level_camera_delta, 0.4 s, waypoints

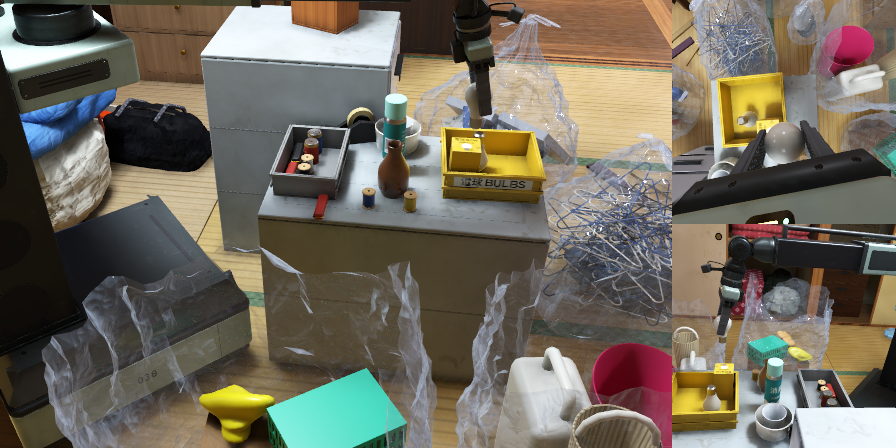R 293 640 1286, 22 98 1, 4 0 -100, 55. Camera 1343, 0 59 81, 100 0 0

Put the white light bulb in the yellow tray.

R600502579500498501499
